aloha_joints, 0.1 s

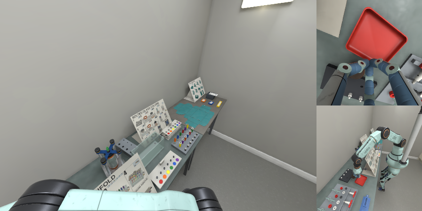R joints -48 58 71 -5 48 -33, 407 468 64, 0 0 -100, 10 100 0, 1, tips 0 -8 147, 7 4 148, -8 4 147. Torso joints 309. Base. Camera 29 143 804, 57 -63 -53, -74 -67 0
[-0.836, 1.019, 1.231, -0.094, 0.833, -0.576, 0.00, 0.000, -0.008, 0.147, 0.007, 0.004, 0.148, -0.008, 0.004, 0.147, 0.309, 0.000, 0.000, 0.000]

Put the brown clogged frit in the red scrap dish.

[-0.830, 1.025, 1.216, -0.092, 0.843, -0.495, 0.26, 0.000, -0.031, 0.146, 0.028, 0.016, 0.147, -0.028, 0.016, 0.146, 0.309, 0.000, 0.000, 0.000]
